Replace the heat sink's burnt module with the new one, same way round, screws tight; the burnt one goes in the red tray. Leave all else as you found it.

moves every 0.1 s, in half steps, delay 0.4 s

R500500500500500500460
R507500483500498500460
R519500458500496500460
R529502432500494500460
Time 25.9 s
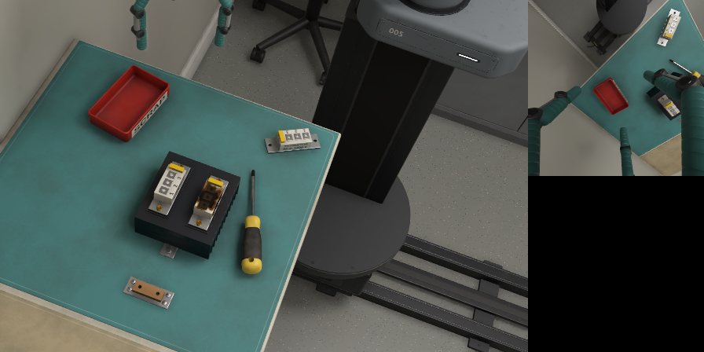C556 R493717466499600500594501467128e541612481

R536502413500492500460
R539502406500492500460
R540502404500492500460
R540502404500492500468
R540502404500492500500
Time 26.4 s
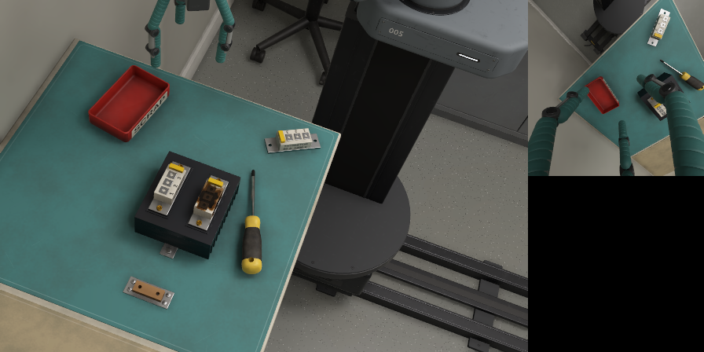C556 R499717452499600500596500471095e544612474

R540502404500492500500
R540502404498492499500
R540502404498492499500
R539502406498492499500
R540502404500490500500
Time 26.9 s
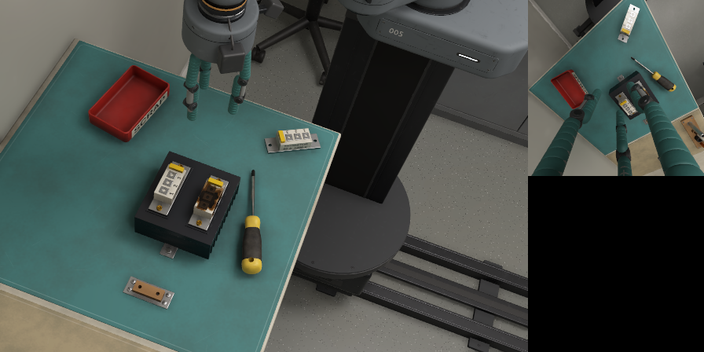C556 R510718426499600501598501478054e548613458

R540502404500490500500
R539502406498492499500
R538502409498494499500
R533502416498494499500
R528502427497494501500
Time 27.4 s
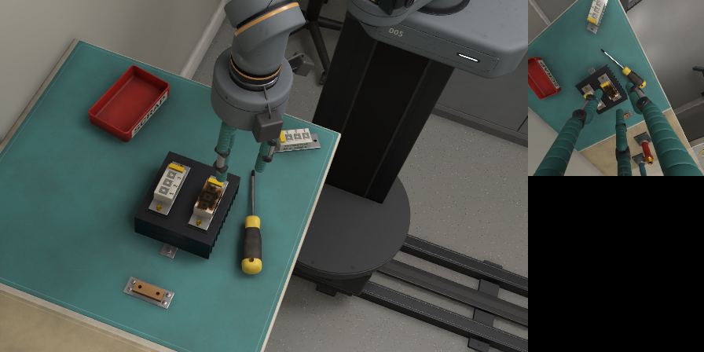C556 R521718399500600501599500487054e552618441

R521500452497494501500
R509498482
R501500498
R497500501
hold
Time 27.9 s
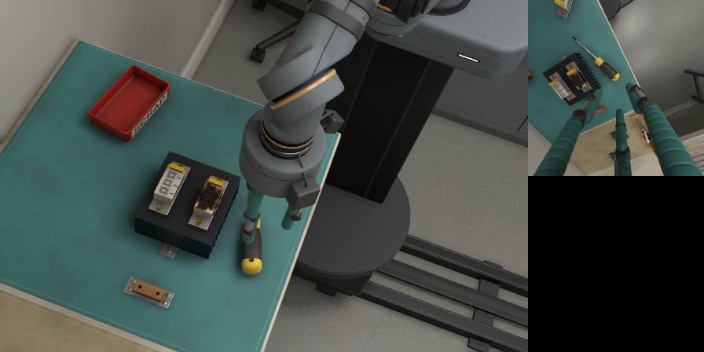C556 R530719378500600501600500492054e556624427

hold
R499524508500496500500
R500550517500488500500
R498568521500468500500
R499576519500450500500
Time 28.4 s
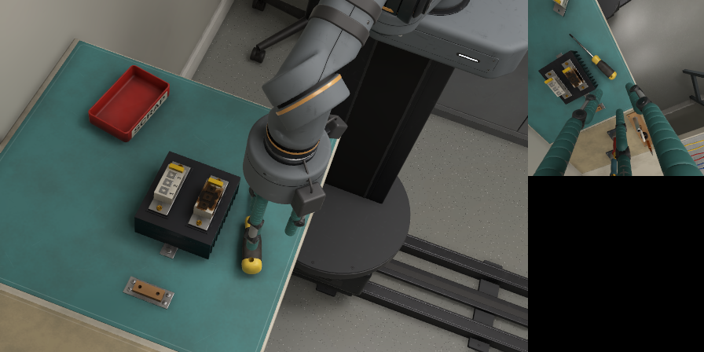C556 R530719378500600500600500493054e556624427

R500574515500444500500
R501566509498450499500
R500554504498458499500
R499542504500468500500
R500524500500484500500
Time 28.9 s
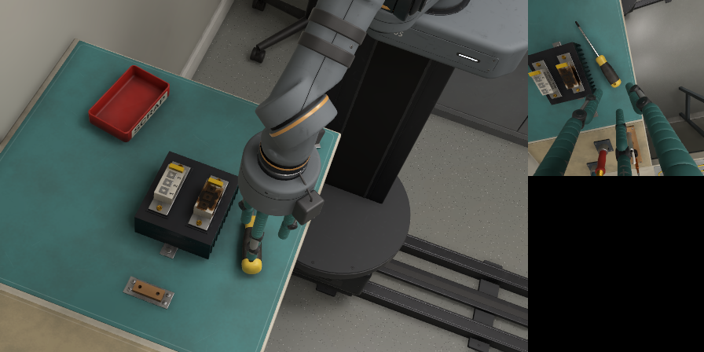C556 R530737383500600500596500526054e552628424

R500506500500496500500
hold
hold
R498522499
R498546499
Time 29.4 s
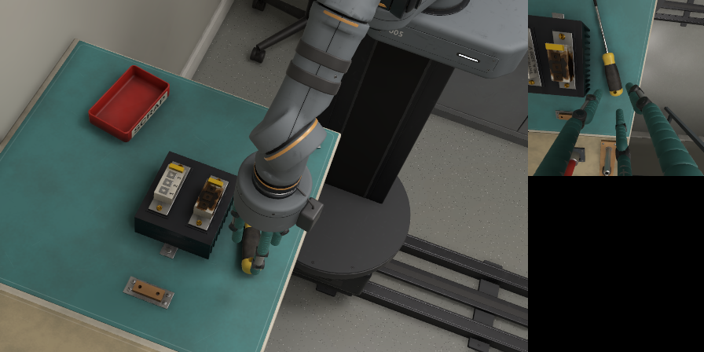C556 R530746383500600500587500549054e549632421

R498554499
R500550500
R500542500
R500532500
R500518500
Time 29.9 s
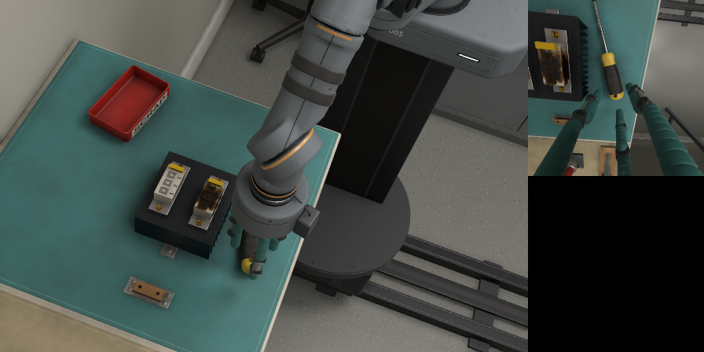C556 R530754383500600500587500548054e548637418

hold
hold
hold
R500500500500502500484
hold
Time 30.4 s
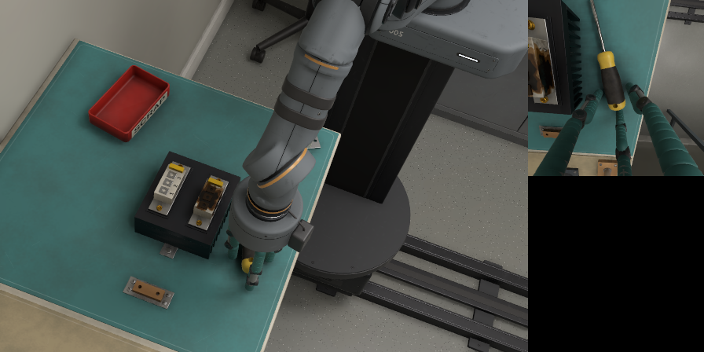C556 R530761383500600500588500548054e546641415

R500500500500500500500
hold
hold
hold
hold
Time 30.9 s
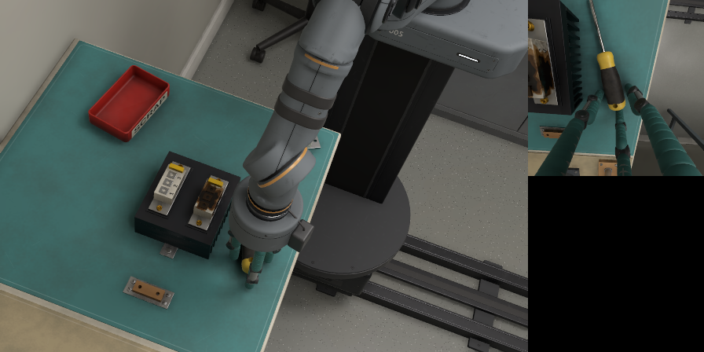C556 R530761383500600500588500548041e546641415

hold
R500484500
R499466502
R500450506
R501440513
R501436524
R500434532
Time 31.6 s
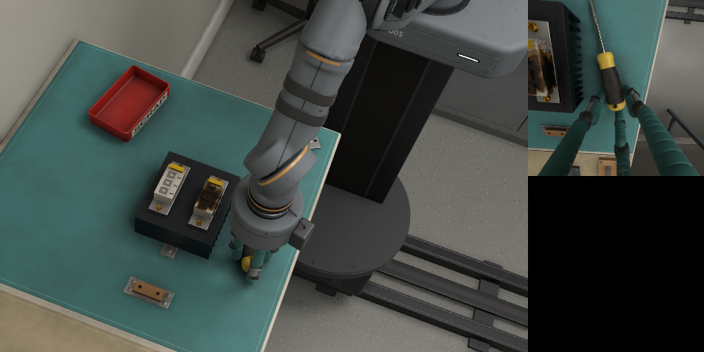C556 R530758383500600500588500548040e547638417

R500428543
R501424552
R501428558
R502436561500500500500
R502444561487500499500
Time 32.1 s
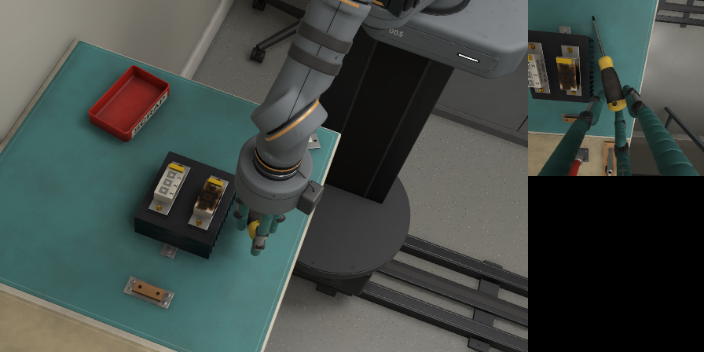C556 R530740391500600499588501548040e550625429

R502452556477500499500
R501458546470500499500
R502464529473500498500
R501478513484500498500
hold
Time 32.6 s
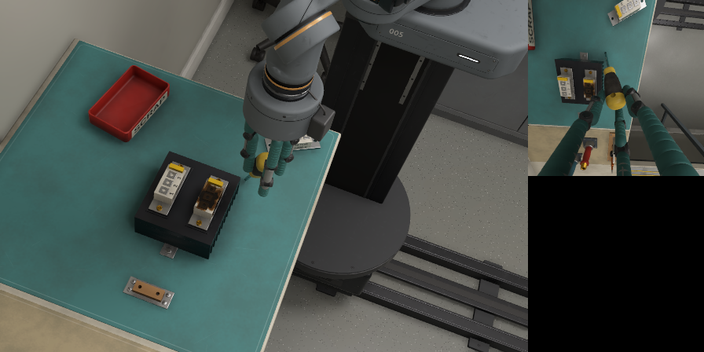C556 R530723407499599489588506548040e556613453

hold
hold
R501506492505500498500
R503512486506500496500
R504514484505500498500
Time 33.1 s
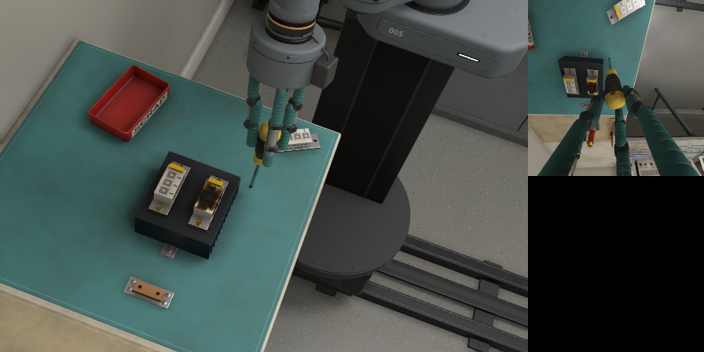C556 R530718411500597476588512546039e559610466

R503512488504500500500
R501514496503500499500
R500520500503500499500
R499524502
R501532503504500500500
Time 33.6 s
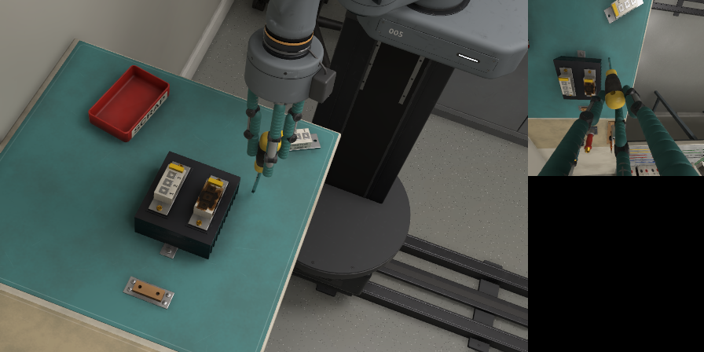C556 R531720408502598480588508547039e556611460

R502534505
R502536507
R501532509
R499530508502500501500
R499516504
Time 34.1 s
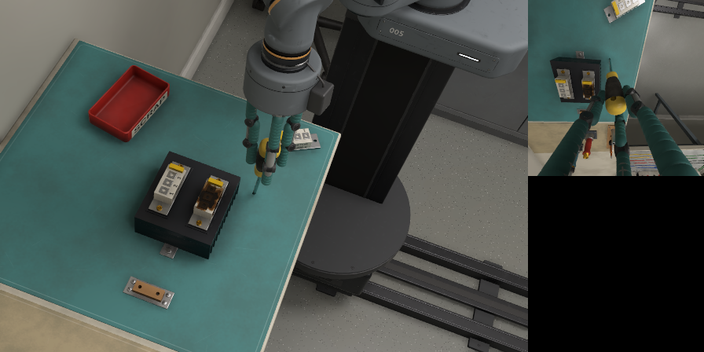C556 R531726408502598482588507547039e554613456

hold
hold
R498504510508500501500
R496508516516500502500
R498506510514500503500
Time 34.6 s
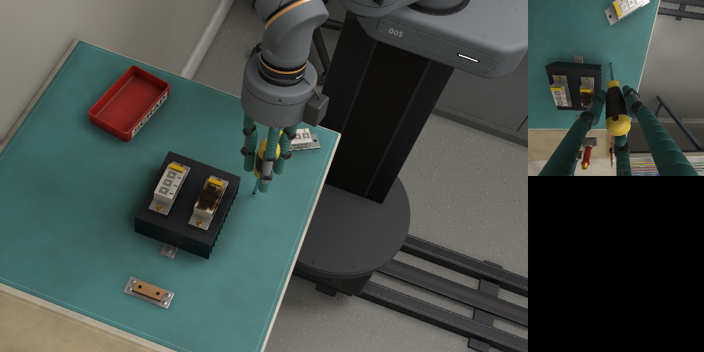C556 R531731409501599483588507547038e552614453

hold
hold
hold
R500500500500500500493
R499500502
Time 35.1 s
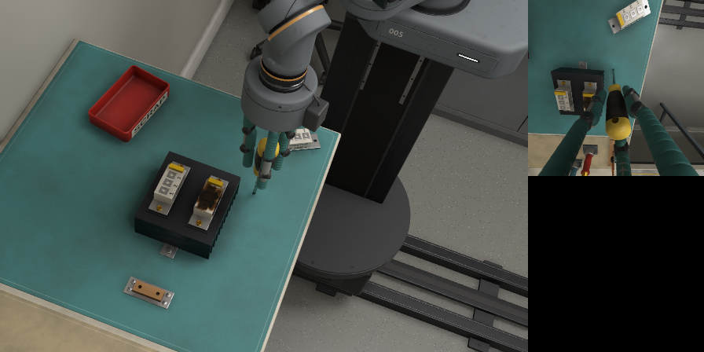C556 R531732411500600491588504548038e553615450

R500504511504500500500
R499508519506500500493
R498510523508500501500
R497510525511500500500
R498510521509500499506
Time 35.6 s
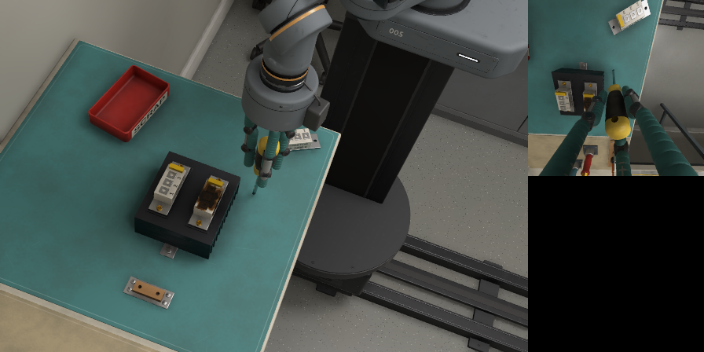C556 R531732412500600493588504548034e553615450

R499510514506500500500
R499508508502500501509
hold
hold
hold
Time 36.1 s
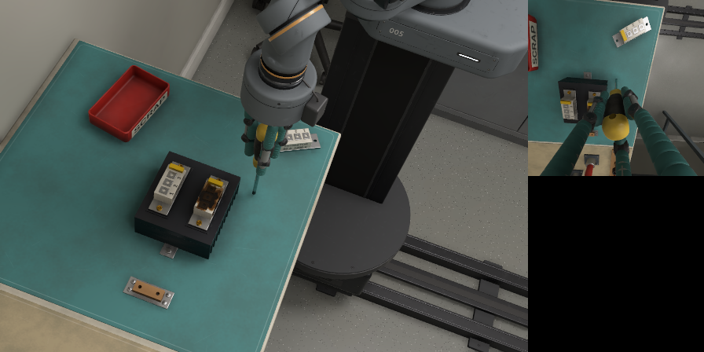C556 R530733418500600500588500548030e552615450

R500500500
hold
R500500500500500500490
hold
hold
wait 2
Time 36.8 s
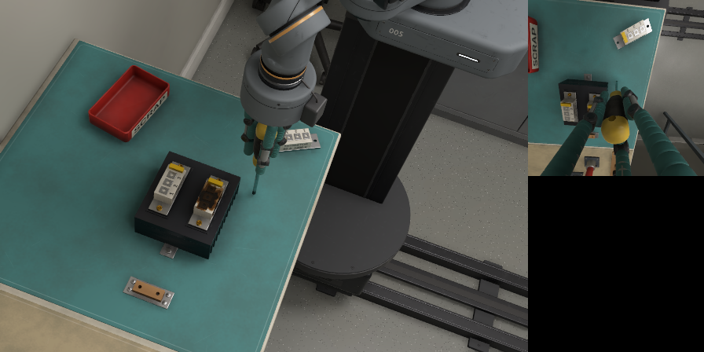C556 R530734418500600499588501548030e552615449

hold
R500498500
R500484500
R500468500
R500452500
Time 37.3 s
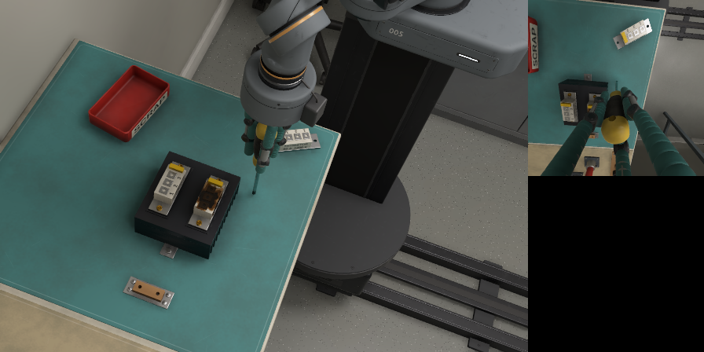C556 R530734418500600499588501548029e552615449

R500440500
R500432500
R500430500
R500438500503500499500
R500448500
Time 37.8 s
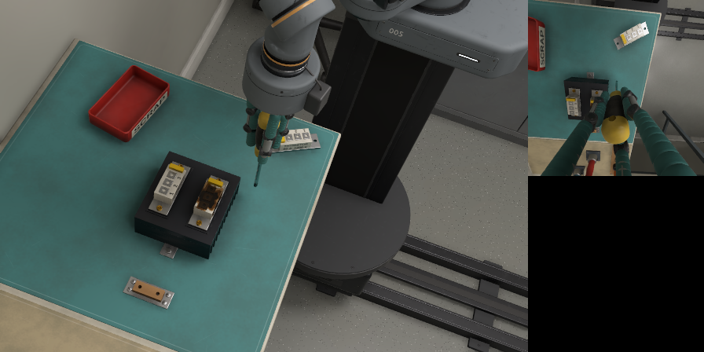C556 R530723418499600499588501548029e556612456

R500470500
hold
hold
hold
hold
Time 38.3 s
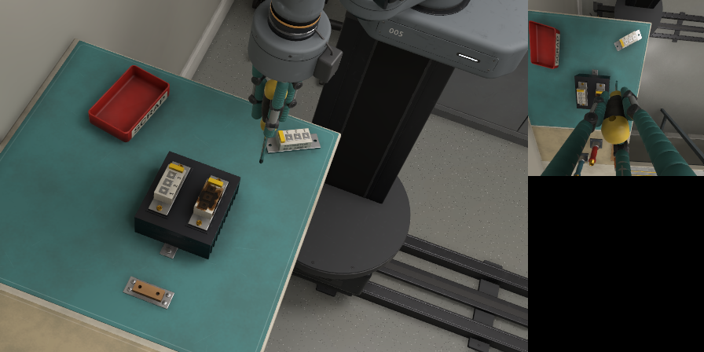C556 R530708418500600500588500548029e561610462

hold
B500496500
B500485500
B500469500
B500456500
B500448500
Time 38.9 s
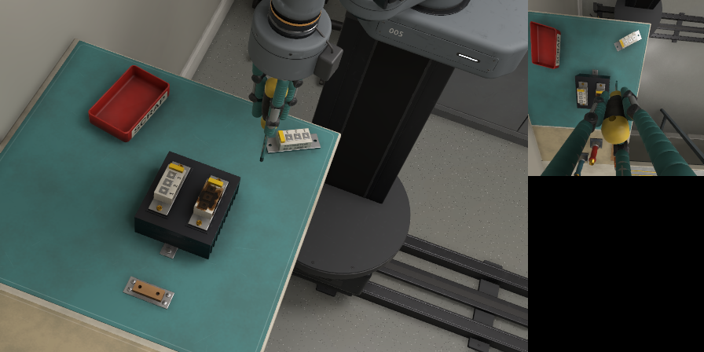C556 R530709418500600500588500548029e560610462

B501447500
B501452500
B500463500
B500477500
R505498498
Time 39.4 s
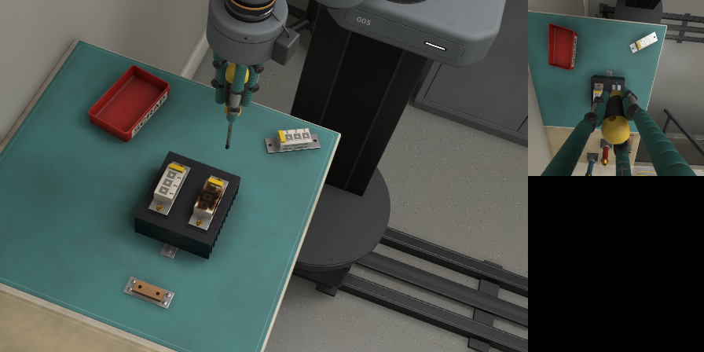C556 R510709425500600500588500548029e538610469

hold
hold
hold
hold
hold
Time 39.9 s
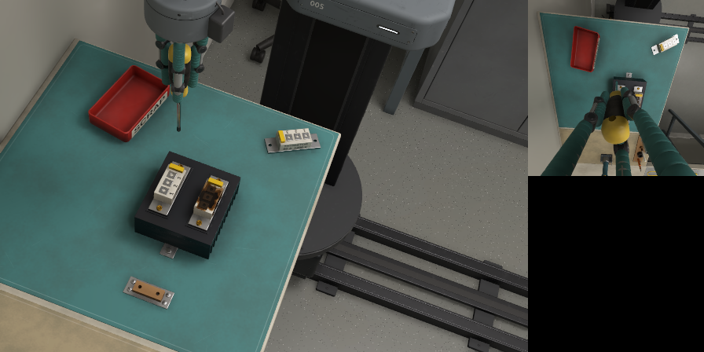C556 R496709430501600500588500548029e527610473

hold
R509500493500532500500
R516502487500566500500
R518502486502582501500
R518502486502588501500
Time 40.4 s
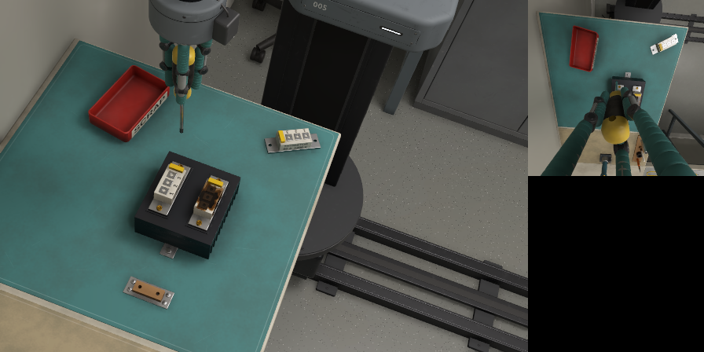C556 R497709429500600500588500548029e528610473

R518502488499594502500
R515500489499594502500
R515500489500594500500
R516502487500592500500
R516502487499592502500
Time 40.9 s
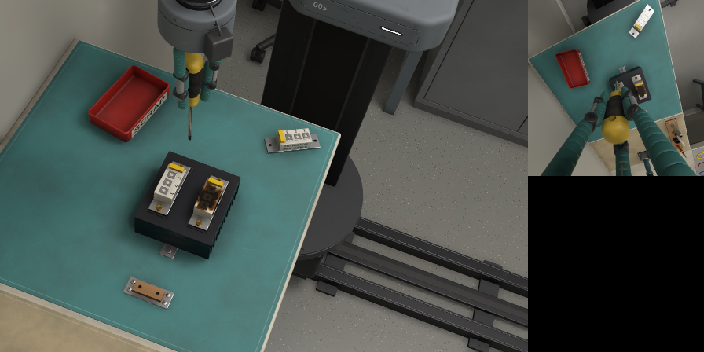C556 R501709426500600500599500483029e532610469

R516500487501594503500
R516500487502594501500
R516502487500594500500
R515502489499594502500
R515500489499594502500
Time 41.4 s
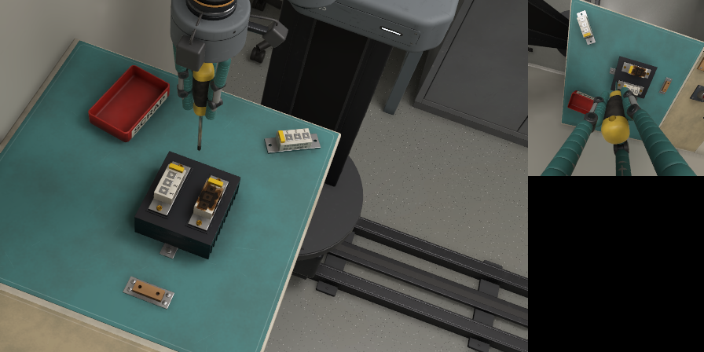C556 R506710422500600500548500412029e538610465

R516500487499594502500
R516502487502594501500
R516502487502594501500
R515502489500594500500
R515504489499594502500
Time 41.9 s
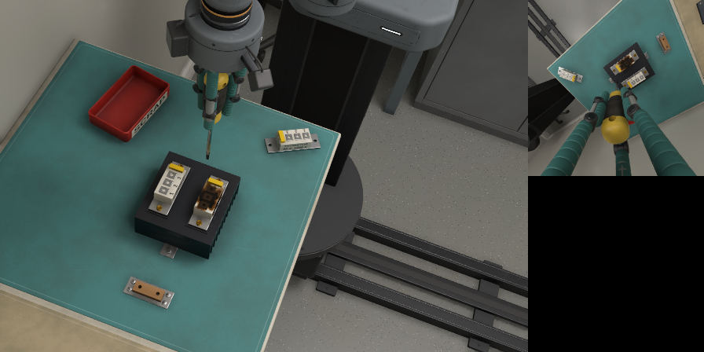C556 R510710419500600500461500408029e543610460

R513506490499594502500
R510512491502594501500
R507518494502588501500
R503524499499562502500
R502526501499536502500
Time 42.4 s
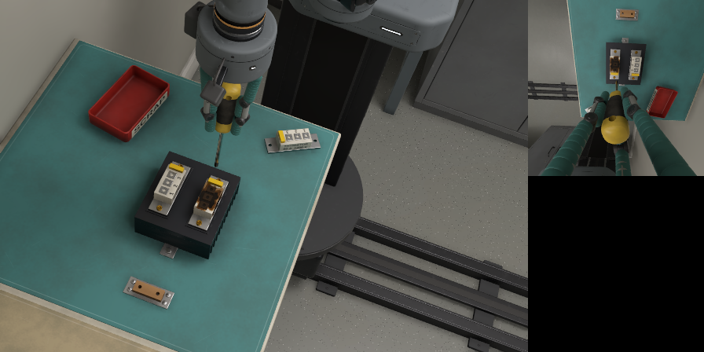C556 R514711416500600500404500473029e548611456

R502516501500516500500
R500506500
hold
R500500500500500500500
hold
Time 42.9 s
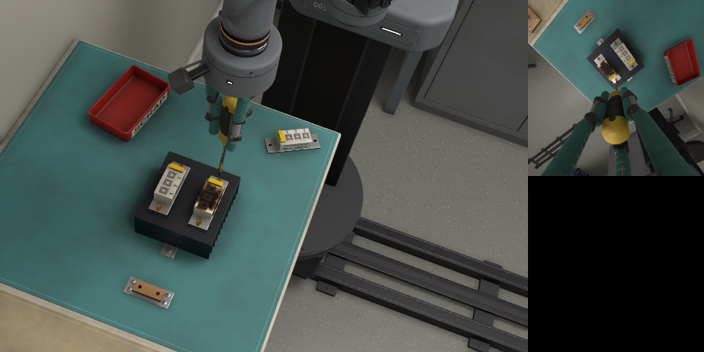C556 R515717415500600500405500531029e548612453

hold
R500504500
R499510502
R500514500
R500514500
hold
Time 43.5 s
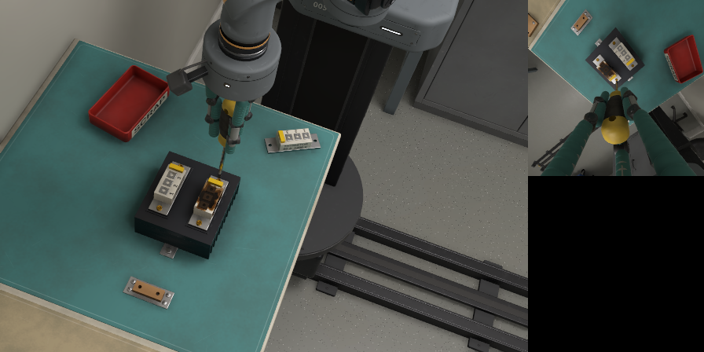C556 R515717415500600500405500532029e548612452

hold
R498506499
hold
hold
R500506500
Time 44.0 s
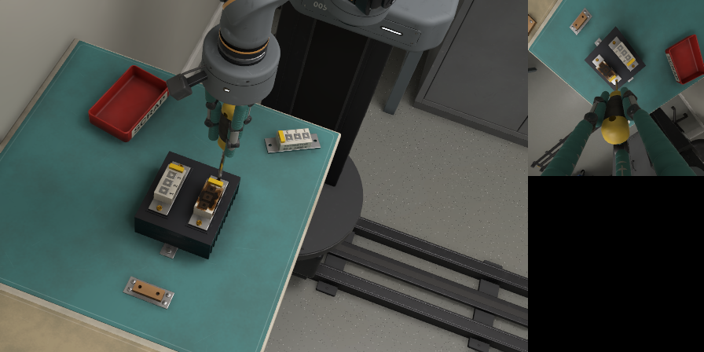C556 R515719415500600500405500532029e547613451

R500508500500494500500
R500508500500458500500
R499508502500420500500
R499508502501404498500
R497506501499402497500
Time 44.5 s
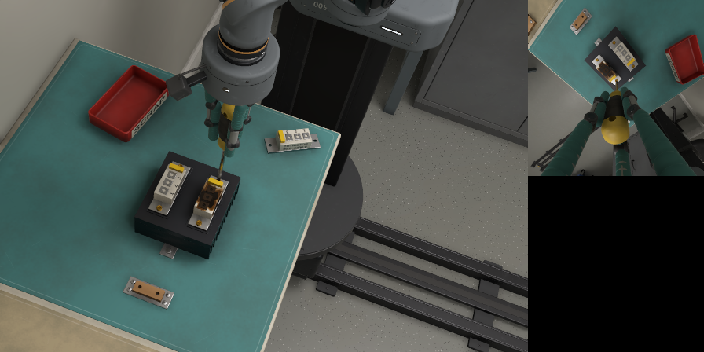C556 R515719415500600500405500531029e547613451

R497504501499402497500
R497504501498402499500
R498504499498400499500
R498504499500400500500
R498504499500400500500
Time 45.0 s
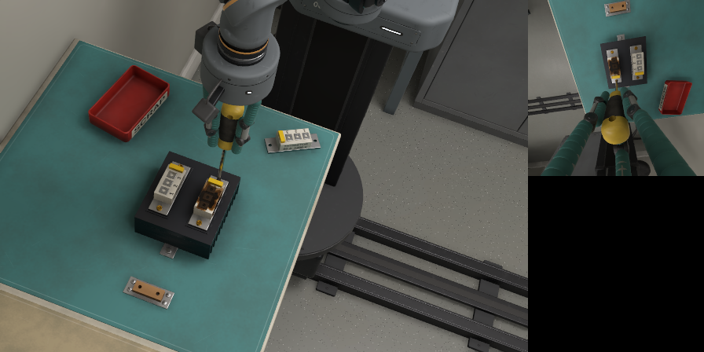C556 R515720415500600500410500457029e545612453

R498504499498400499500
R498504499499402497500
R497504497499408497500
R499504497499442497500
hold
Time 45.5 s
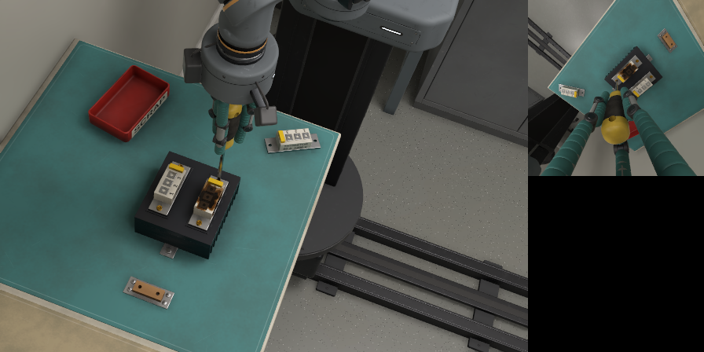C556 R515720416499600500482500402029e542612455

hold
R503504499500500500500
hold
hold
hold
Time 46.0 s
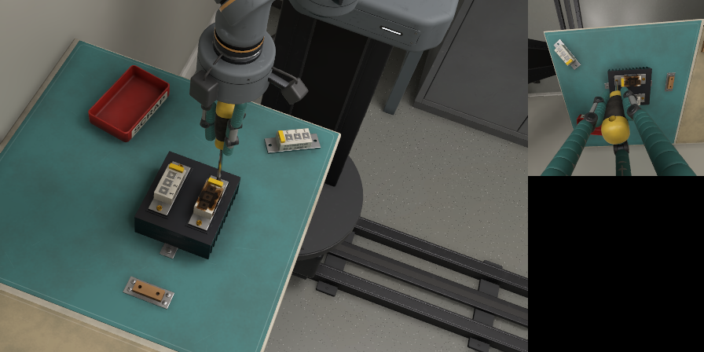C556 R514720415500600500534500406029e540612455

R500504500498492499500
R498504499499454497500
R498504499501414498500
R499504497501394498500
R499504497500390500500
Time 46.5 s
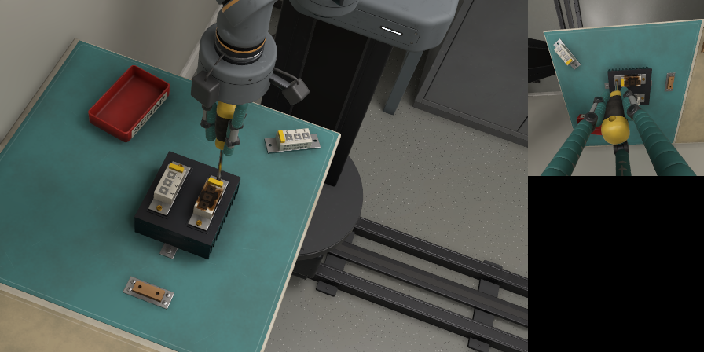C556 R514720415499600500535500406029e540612456

R499504497498392499500
R499504497501392498500
R500504496501390498500
R501504496500390500500
R503504499500390500500
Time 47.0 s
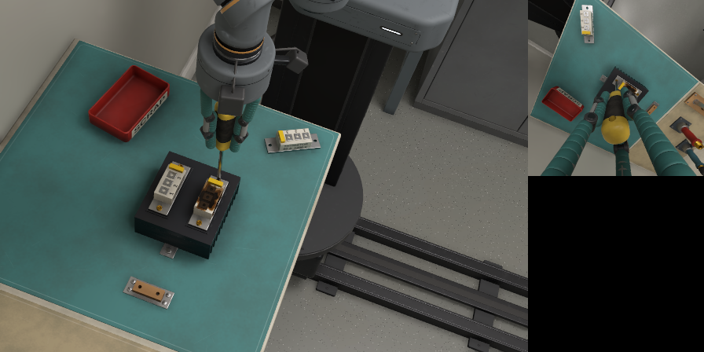C556 R514720415499600500593501464029e536612457

R501504498500390500500
R501504498501390498500
R501504498501392498500
R502504501500392500500
R502504501500398500500
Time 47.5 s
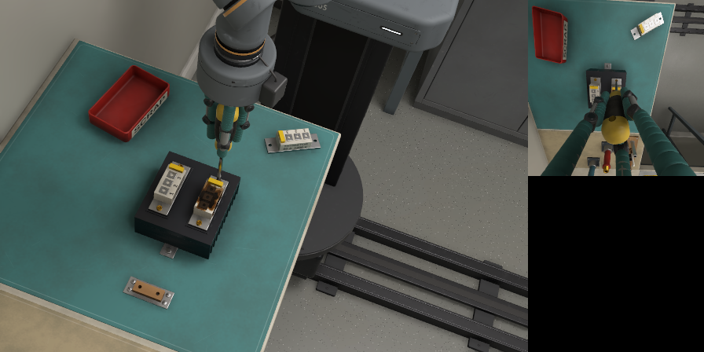C556 R514720414499600500578500562029e533612458

R502504501500436500500
R500504500500478500500
R500504500500496500500
hold
hold
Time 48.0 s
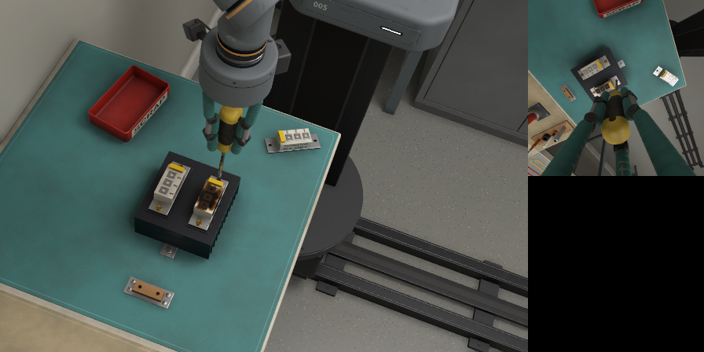C556 R515720414500600500494500600029e531613460

R500498500
R500492500500508500500
R500492500500544500500
R498496499500584500500
R496498499500602500500
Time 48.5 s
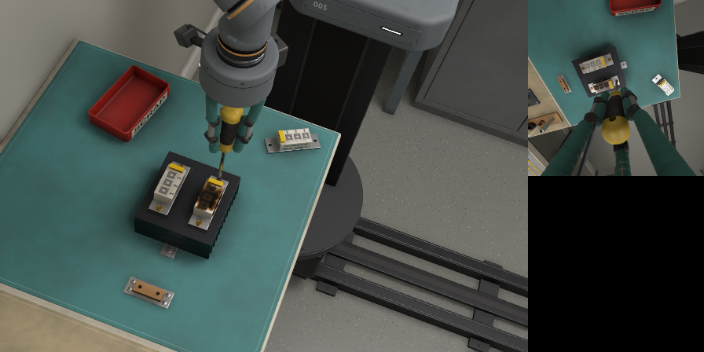C556 R515719414500600500489500599029e531613460

R496500499501604503500
R497500501501604503500
R499500504499604502500
R499500504500604500500
R497498503500606500500
